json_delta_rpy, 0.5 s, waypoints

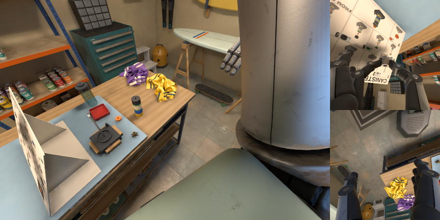R 347 -500 363, 0 0 -100, 0 100 0, 126, tips 0 -75 145, 23 74 147, 0 74 147, -23 74 147. L 583 399 259, 46 -31 -83, 56 83 0, 12, tips 0 17 144, 23 -78 145, 0 -13 146, -23 -80 145. Base. Camera 122 -38 578, 57 -33 -75, -50 -87 0

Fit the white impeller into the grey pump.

{"right": {"position": {"x": 0.2, "y": -0.6, "z": -0.3}, "rotation": {"roll": 0.1, "pitch": -0.1, "yaw": 0.0}}, "left": {"position": {"x": -26.8, "y": -125.4, "z": 79.4}, "rotation": {"roll": -0.5, "pitch": 0.4, "yaw": 13.4}, "grip": 0.00, "thumb": {"thumb_x": 0.0, "thumb_y": -8.3, "thumb_z": -3.1}, "index": {"index_x": 0.0, "index_y": 0.1, "index_z": 0.0}, "middle": {"middle_x": 0.0, "middle_y": 11.4, "middle_z": -4.7}, "ring": {"ring_x": 0.0, "ring_y": 0.3, "ring_z": 0.2}}}
